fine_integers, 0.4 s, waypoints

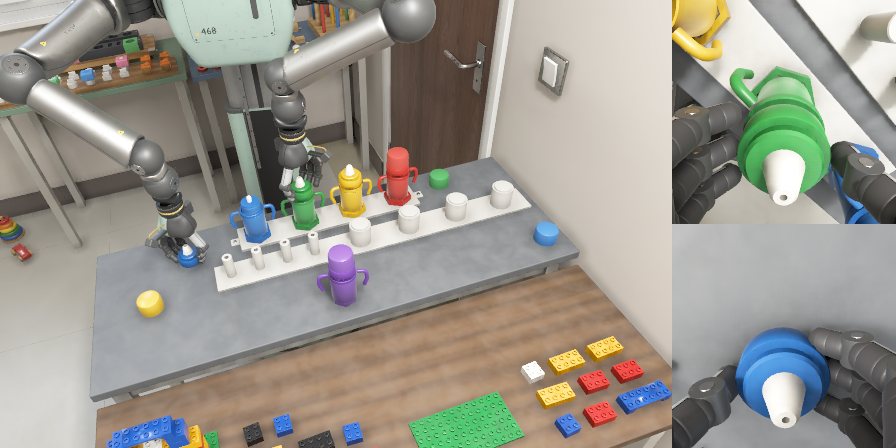R 438 -169 20, 0 0 -100, -44 -90 0, 50, tips 0 -35 144, 23 24 146, 0 33 147, -23 24 146. L 341 125 128, -1 -1 -100, 84 -54 0, 57, tips 0 39 145, 23 -36 146, 0 -36 147, -23 -36 146. Base. Camera 1355 237 933, -73 -2 -68, 4 100 -7
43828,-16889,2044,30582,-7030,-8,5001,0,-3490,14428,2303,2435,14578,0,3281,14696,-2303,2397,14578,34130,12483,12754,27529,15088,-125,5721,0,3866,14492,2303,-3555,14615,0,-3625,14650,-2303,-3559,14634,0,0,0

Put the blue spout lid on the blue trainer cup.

43817,-16886,2060,30603,-7028,17,3500,0,1028,12420,2303,-86,13681,0,-499,13207,-2303,-21,13698,34176,12437,12726,30521,7630,-28,3676,0,-904,12355,2303,-962,13959,0,-914,13931,-2303,-894,13980,30,-8,-8
